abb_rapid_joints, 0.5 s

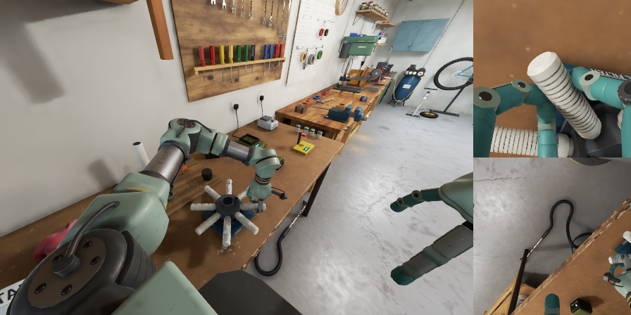R joints 110 31 -73 117 -110 133 133, 365 -116 374, 0 0 -100, 0 100 0, 142, tips 0 -82 147, 71 41 147, -71 41 147. L joints 91 43 -111 101 -118 87 -110, 485 246 65, -3 4 -100, -80 -59 0, 16, tips 0 26 147, 4 -10 139, -6 -10 140. Torso joints 449. Base. Head 38 36. Camera 96 54 630, 64 50 -59, 61 -79 0
T_ROB_R: MoveAbsJ [110.2,31.3,-73.0,117.1,-110.3,133.1,133.4], vmax, fine, tool0;
T_ROB_R: g_MoveTo 142.1;
T_ROB_R: Set_thumb [0.0,-81.8,146.7];
T_ROB_R: Set_index [70.7,40.8,146.7];
T_ROB_R: Set_middle [-70.7,40.8,146.7];
T_ROB_L: MoveAbsJ [91.2,42.6,-110.9,101.2,-118.4,87.0,-110.0], vmax, fine, tool0;
T_ROB_L: g_MoveTo 16.5;
T_ROB_L: Set_thumb [0.0,25.9,146.6];
T_ROB_L: Set_index [3.9,-10.3,138.9];
T_ROB_L: Set_middle [-6.2,-10.1,139.5];
Set_torso [449.1];
Set_base [0.0,0.0,0.0];
Set_head [37.9,36.1];

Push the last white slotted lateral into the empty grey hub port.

T_ROB_R: MoveAbsJ [110.3,31.0,-72.7,117.4,-110.1,133.2,134.0], vmax, fine, tool0;
T_ROB_L: MoveAbsJ [91.1,44.7,-112.0,103.4,-119.1,87.0,-110.5], vmax, fine, tool0;
T_ROB_L: g_MoveTo 16.4;
T_ROB_L: Set_thumb [0.0,-10.1,125.6];
T_ROB_L: Set_index [-17.8,10.2,117.0];
T_ROB_L: Set_middle [16.0,9.7,118.4];
Set_base [0.1,-0.1,-0.1];
